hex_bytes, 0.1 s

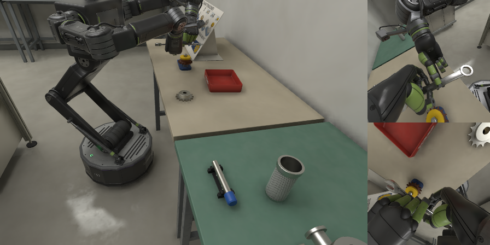R -26 321 1026, -14 22 97, 6 98 -21, 14, tips 15 32 125, 24 61 126, 6 62 126, -10 40 66, -21 39 60. L 4 330 1031, -26 96 4, -15 -8 98, 6, tips 17 -31 107, 19 -59 107, 6 -45 63, -10 -43 56, -22 -42 51. Base. Camera 1325, 3 61 79, 100 -4 0

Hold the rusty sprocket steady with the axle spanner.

800800800800800800F528008168008007E28008007E6800800800800800800800800800800800800800FFF800800800800800800800800800800800800800800800800800800
